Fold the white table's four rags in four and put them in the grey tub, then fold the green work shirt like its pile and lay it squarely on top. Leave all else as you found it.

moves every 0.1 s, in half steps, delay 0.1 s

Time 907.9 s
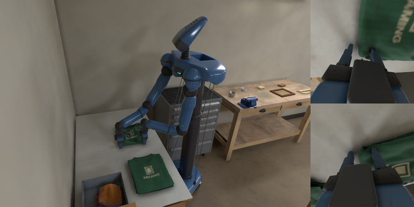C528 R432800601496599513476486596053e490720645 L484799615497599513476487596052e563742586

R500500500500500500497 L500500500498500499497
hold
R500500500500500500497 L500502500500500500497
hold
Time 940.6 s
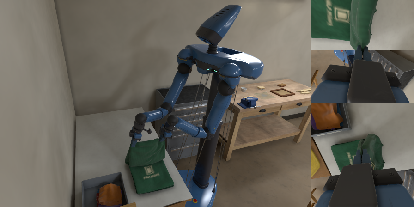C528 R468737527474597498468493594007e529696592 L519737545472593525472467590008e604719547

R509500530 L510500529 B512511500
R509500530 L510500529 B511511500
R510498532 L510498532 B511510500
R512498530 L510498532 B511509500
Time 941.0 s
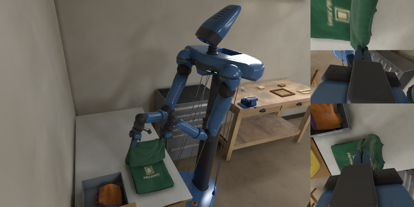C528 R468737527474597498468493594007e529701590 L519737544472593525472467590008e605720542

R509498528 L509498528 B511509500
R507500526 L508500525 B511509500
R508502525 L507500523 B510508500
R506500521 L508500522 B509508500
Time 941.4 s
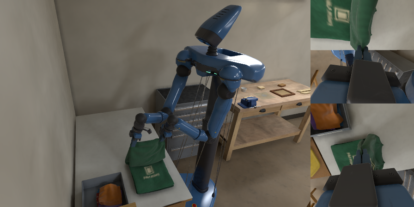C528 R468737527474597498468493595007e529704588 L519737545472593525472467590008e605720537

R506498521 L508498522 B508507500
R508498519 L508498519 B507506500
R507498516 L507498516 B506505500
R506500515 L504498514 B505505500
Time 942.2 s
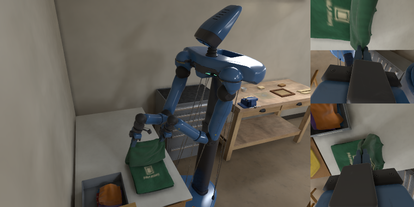C528 R468737527474597499468493595007e530708586 L519737544472593525472467590008e606721531

hold
hold
hold
hold
R503510490503500497500 L503510490500500497500
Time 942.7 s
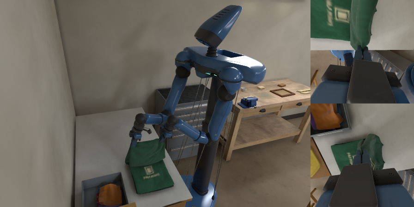C528 R468737527474597499468493595007e530708586 L519737544472593525472467590008e606721531

R505520481503500493500 L505518481501500496500
R506522477505500491500 L508522478502500494500
R506520477505500491500 L508522478501502493500
R506522477505502491500 L508522478501502493500
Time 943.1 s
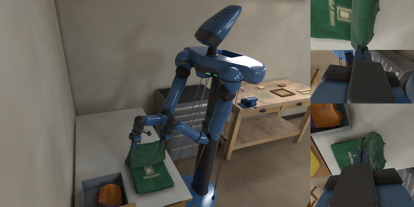C528 R469740524479598501468492594007e528706583 L520740541474593526471467590008e606721530

R506522479505502491500 L508522478501500493500
R506522479505500491500 L508522478501500493500
R508522478505500491500 L508522478501502493500
R508520478503500493500 L506522479499502494500
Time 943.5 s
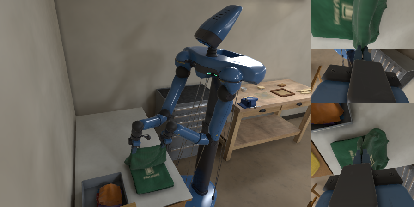C528 R470745519486599505468491594007e526702578 L521745536480594526471468590008e606721529

R509522479503500493500 L506524479499500494500
R509522479502500494500 L508524478501500493500
R506522479503500497500 L508522478
R506522479 L506522479500500497500
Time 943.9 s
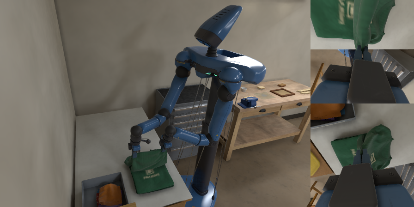C528 R472751514492599508468490594007e524698574 L523751531485595527470470590008e606721529

R506522479 L508522481500500497500
R506522479 L508522481500500497500
R506522479500500503500 L506524479
R508522478 L508524478503500497500
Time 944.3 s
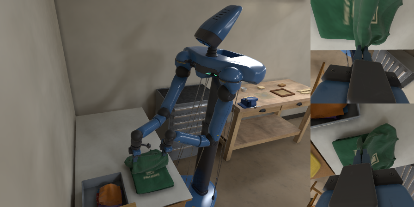C528 R473756509492599509468489594007e523695570 L524756527487595527470470591008e607721529

R508522478 L509522479
R508522478500500503500 L506522479500500497500
R508522481 L506524479500500497500
R508522481 L506522479500500497500
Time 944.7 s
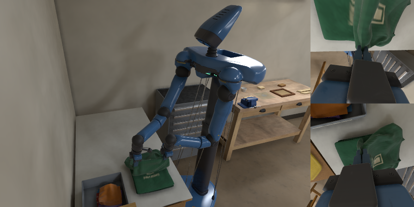C528 R474761504490599509468488594007e523691565 L526761522489595528469470590008e607721528

R507520482 L507522482
R506512489 L504514488
hold
L502498501
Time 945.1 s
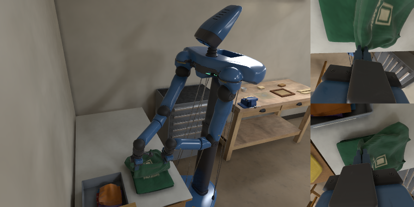C528 R476765501490599509468488594007e522686561 L527766518491596528469470590008e607721528

hold
hold
R500500500502500501500
L500500500501500498500
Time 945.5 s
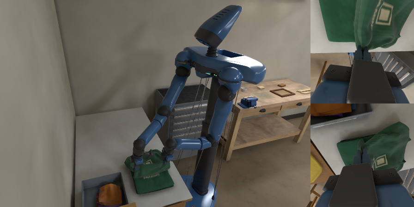C528 R476765501490599509468488594007e522686561 L527765518490596528469471590008e607721528

hold
hold
hold
hold
R499504502e499508502 L500504500e500506500
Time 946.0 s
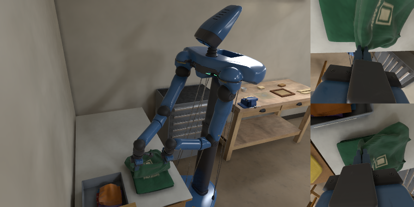C528 R476766500489599510469487594007e522685561 L527766518491596528469470590008e607721528

R500520500e499522502 L500520500e500520500
R500536500e500536500 L500536500e502536501
R500546500e498540499 L500546500e502542501
R500552500e498536496 L500552500e502542501
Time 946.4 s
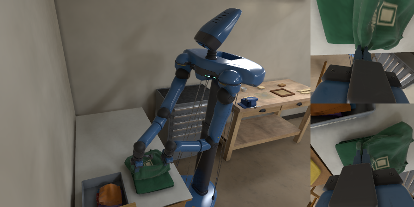C528 R476771501489599510469487594007e522690561 L527771518491596528469470590007e607725528

R500548500e498536496 L500548500e502542501
R500540500e500540500 L502542501e502542501
R500530500e502548504 L502532501e500540500
R500516500e503540505 L502516501e500530500
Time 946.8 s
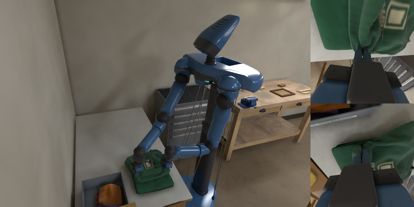C528 R476782501489599510469487594007e522698560 L527782518491596528469470590008e607734528

Re502516504
hold
L500502500
hold
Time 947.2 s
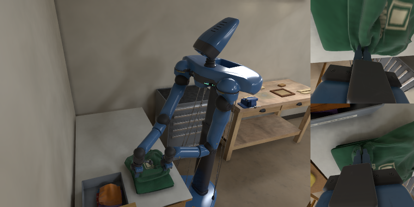C528 R476783500489599510469487594007e522703561 L527783518491596528469470590008e607738528

hold
B501502500
B503512500
B506525500
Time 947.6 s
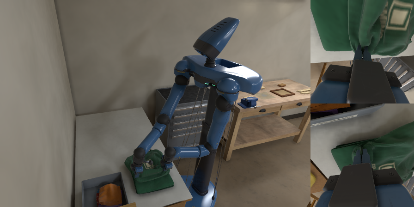C528 R476783500489599510469488594007e522703560 L527783517491596528469471590008e607738527

B508532500
B507528500
B503515500
hold
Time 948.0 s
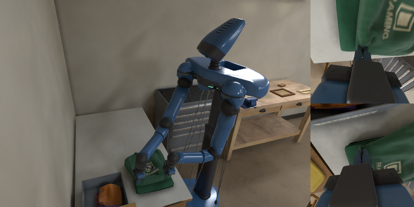C528 R480783486489599510469487594007e526703549 L531783504491595529469470590008e611738516

R495496519
hold
hold
hold
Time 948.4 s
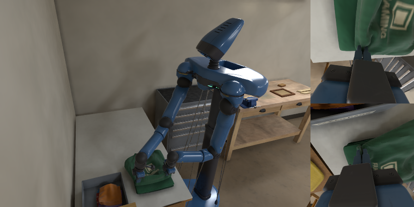C528 R479783490489599509469488594007e526703548 L530783507491596528469471591007e611738515

hold
hold
hold
hold
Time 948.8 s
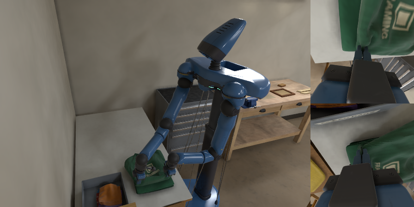C528 R480783487489599510469487594007e526703548 L531783504491595529469470590008e611738515

B500500500
hold
hold
hold
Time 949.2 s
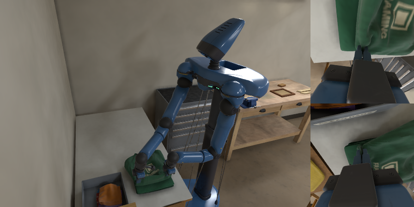C528 R480783488489599510469488594007e526703548 L531783506491596528469471590007e611738515

hold
hold
hold
hold
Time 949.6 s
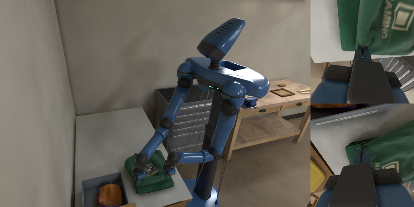C528 R480783488489599510469487594007e526703548 L531783505491596528469470590007e611738515

hold
R501502498505500504500 L500502500502500501500
R502506501507500508500 L500506500506500502500
R500506503507500508500 L500508503507500503500
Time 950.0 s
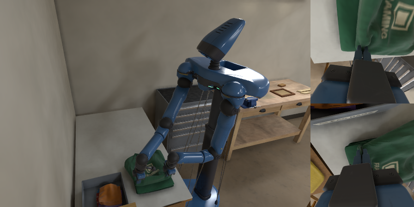C528 R480783488487599512469485594007e526702547 L531783505491595529469469590007e611738515

R499506504507500508500 L500506503505498504500
R499506502508500509500 L500506503505498504500
R500508503508500509500 L499508504506500502500
R499506502504498511500 L500508503506500502500
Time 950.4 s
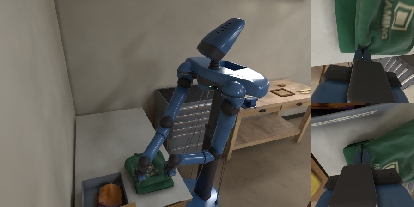C528 R480785489481597517470478593007e527698544 L531785506488594533470465588007e612738515

R499508502503500513500 L499508502505500504500
R499508502503500513500 L500508503506500502500
R500506503505500509500 L500508503506500502500
hold
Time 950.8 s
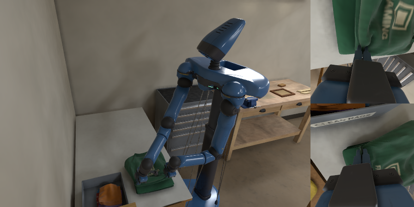C528 R480787489473594519472473592007e528698542 L531786506486592537471460587007e613738515

hold
hold
hold
L500500500
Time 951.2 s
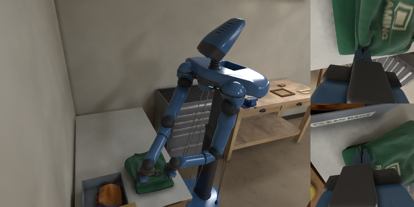C528 R480787489472594520472472592007e528694540 L531787506485591538471460587007e613738515

L500500500
hold
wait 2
R499500502500500500533 L499502502500500500532
hold
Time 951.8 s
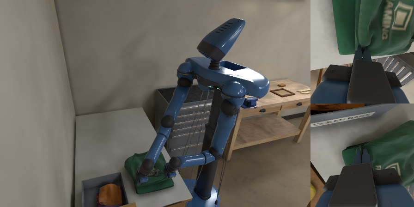C528 R480787489472594520472472592007e528693540 L531786506486591538471460587007e613738515

hold
hold
hold
hold
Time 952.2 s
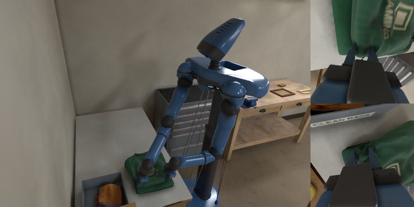C528 R479787489472594520472472592040e528693540 L531787506486591538471460587039e613738515

L502498501
hold
hold
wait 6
R503496493494500498500 L503498493496500499500
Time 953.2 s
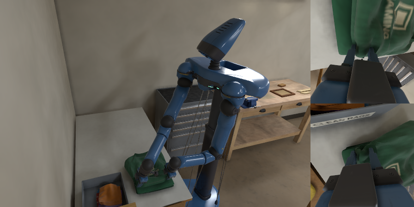C528 R479787489472594520472472592040e528693540 L531787506486591538471460587039e613738515

R505490484488498493500 L506496487493500499500
R509488479485498493500 L508492481491500498500
R511486473482498493500 L509490473490498497500
R514488467481496492500 L509488466488498496500
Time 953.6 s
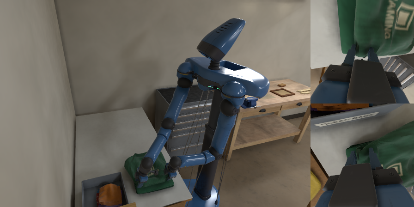C528 R481785486475596513471480594040e530702545 L532786504486593534471464588039e613738515

R513486462479498494500 L511488460487500497500
R511482465483498496500 L511482465487500497500
R506478477485498496500 L508476478486500499500
R503468487490498497500 L503466487486500501500
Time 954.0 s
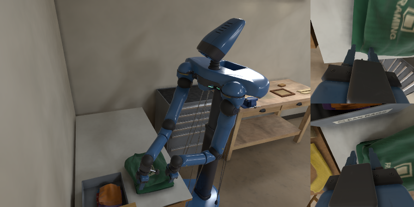C528 R483782478480598498468495595040e531707548 L534783496488596525469473591039e613738515

R502456494491500498500 L502456494486498501500
R503452497494500498500 L503454497486498501500
R501460498497500497500 L501460498489500501500
R499466502 L500466500492500501500
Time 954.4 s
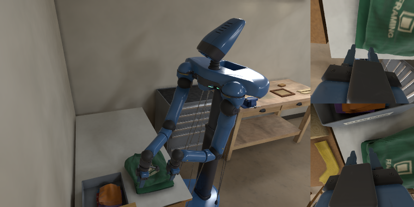C528 R484773476482598492468502595040e532710552 L535774494487598514469483593039e613738515

R498470506500500497500 L499470502494500501500
R497472513501500496500 L497472507495500503500
R494472521501500496500 L494470511492500507500
R493472525 L494472513492498507500
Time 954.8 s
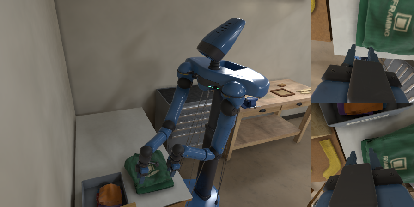C528 R484766478484598491468503595040e532711553 L534767494485599508469487594039e613738515

R492474529501500496500 L495474516495498503500
R491474534 L492474519495500503500
R487476538503500497500 L490476522494500508500
R486480543503500497500 L491480524494500508500
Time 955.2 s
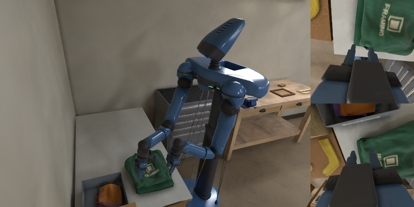C528 R482760484486599491468504595040e531714557 L533761498482598503469491595039e612738516

R485480547501500496500 L491480527495500503500
R484484551 L489482530496500505500
R483486556503500497500 L486484533497500507500
R479490560503500497500 L487488536495498506500
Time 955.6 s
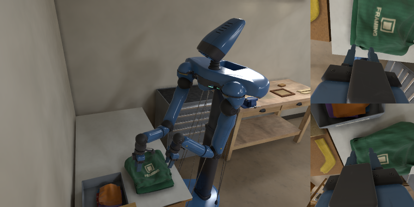C528 R478756494489599492468504595040e530718562 L530756503477597499469494595039e613738517

R477492564501500496500 L485492537495498503500
R485496550 L489496530
R494498523 L494498513
hold
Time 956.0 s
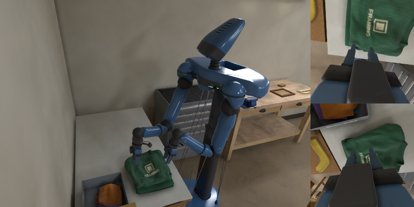C528 R474754507491599492468504595040e528721569 L528755511474596495468496595039e612738518

hold
hold
L502500501
hold
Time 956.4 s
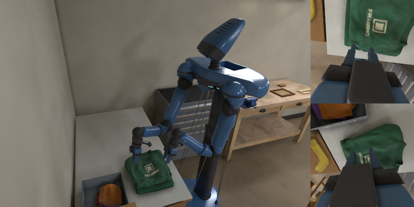C528 R474754507491599493468504595040e528721569 L527755511474596496468496595039e611738518

L500500503
hold
hold
hold
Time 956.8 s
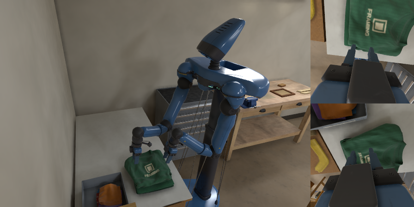C528 R474754508491599493468504595040e528721569 L528755511474596496468496595039e612738518

R479502516502498501526 L500500500
R456508532
R450512537
R454516535503500500500
